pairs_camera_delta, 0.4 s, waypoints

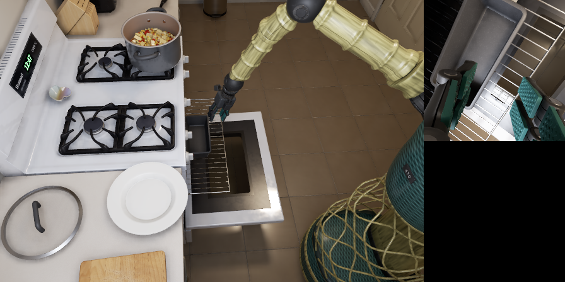R 24 -125 1568, -31 58 75, 91 -5 42, 52. Camera 1628, 2 -58 -81

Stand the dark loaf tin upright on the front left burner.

position x=-14 y=+44 z=+52 rotation rx=-3.8 ry=+5.2 rz=+10.4
